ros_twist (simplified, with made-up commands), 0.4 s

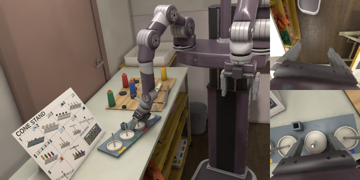R 354 -364 36, -5 -50 -87, -100 7 1, 83. L 458 181 346, 0 0 -100, 0 100 0, 94. Base. Camera 1331 353 795, -74 -53 -42, -52 84 -13

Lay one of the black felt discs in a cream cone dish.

right_twist: {linear: {x: -0.015, y: -0.025, z: 0.169}, angular: {x: 0.00, y: -0.01, z: -0.02}}
right_gripper: {position: 0.065}
left_twist: {linear: {x: 0.000, y: 0.000, z: 0.000}, angular: {x: 0.00, y: 0.00, z: 0.00}}
left_gripper: {position: 0.094}
cmd_vel: {linear: {x: 0.000, y: 0.000}, angular: {z: 0.000}}
